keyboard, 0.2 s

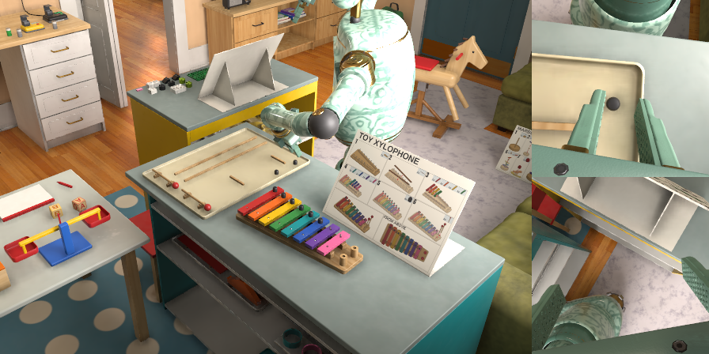R 133 745 2419, -41 91 5, 10 -1 99, 110. L 111 1062 1792, 40 87 29, 58 1 -81, 29. Base. Camera 1127, 0 55 84, 100 0 0

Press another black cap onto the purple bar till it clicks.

L> d1 f2 w2
